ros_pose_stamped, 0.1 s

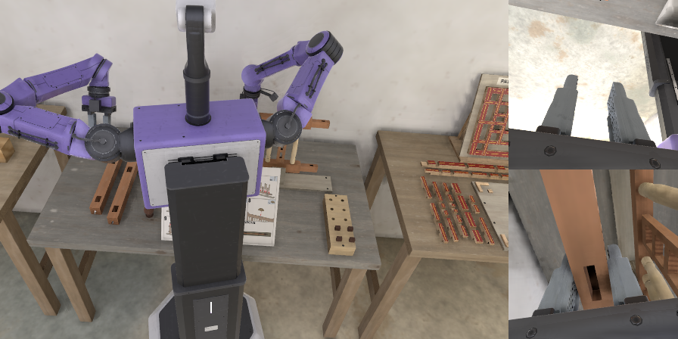R 472 -254 257, 3 -1 -100, -97 25 -3, 32. L 300 297 383, -46 12 -88, -26 -97 0, 34. Base. Camera -830 92 1276, 69 -20 -69, -22 -97 7
right_pose: {position: {x: 0.4716, y: -0.2535, z: 0.2569}, orientation: {x: -0.611, y: 0.792, z: -0.012, w: 0.009}}
right_gripper: {position: 0.0322}
left_pose: {position: {x: 0.3004, y: 0.2974, z: 0.3832}, orientation: {x: -0.961, y: 0.125, z: 0.244, w: 0.031}}
left_gripper: {position: 0.0344}
base: {forward: 0.0000, left: 0.0000, turn_left: 0.000}

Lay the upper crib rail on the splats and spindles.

right_pose: {position: {x: 0.4352, y: -0.2286, z: 0.3158}, orientation: {x: -0.612, y: 0.791, z: -0.009, w: 0.008}}
right_gripper: {position: 0.0222}
left_pose: {position: {x: 0.3000, y: 0.2978, z: 0.3832}, orientation: {x: -0.961, y: 0.125, z: 0.243, w: 0.031}}
